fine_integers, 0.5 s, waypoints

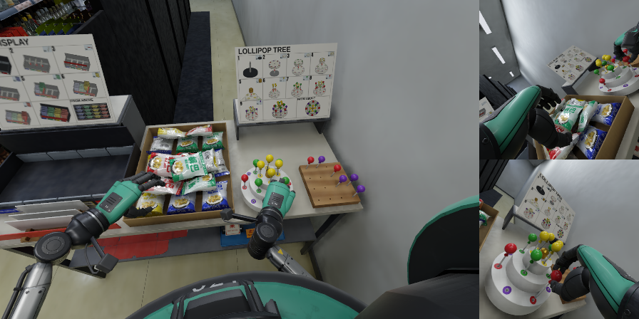R 360 -191 121, 42 -31 -85, 70 -49 52, 19, tips 15 29 124, 24 63 125, 6 63 125, -10 43 56, -22 42 51. L 388 161 187, 43 -36 -82, -62 54 -57, 64, tips 15 -7 124, 21 -86 125, 4 -86 125, -12 -87 121, -27 -89 109. Base. Camera 77 -16 676, 62 -13 -77, -21 -98 0
35978,-19115,12070,23402,12049,3219,1902,1531,2927,12379,2393,6317,12506,571,6342,12487,-1049,4263,5591,-2194,4164,5083,38752,16116,18684,-11578,25255,-7766,6380,1490,-746,12400,2106,-8608,12544,399,-8644,12525,-1225,-8675,12148,-2742,-8898,10919,0,0,0

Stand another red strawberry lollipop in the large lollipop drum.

36060,-19092,11008,23033,12090,3057,495,1640,4170,11998,2295,5779,12344,553,5746,12221,-1071,4288,5565,-2150,4163,5076,38749,16147,18670,-11581,25303,-7664,6334,1553,-787,12392,2083,-8682,12543,321,-8649,12526,-1228,-8659,12147,-2740,-8895,10920,-43,18,-1
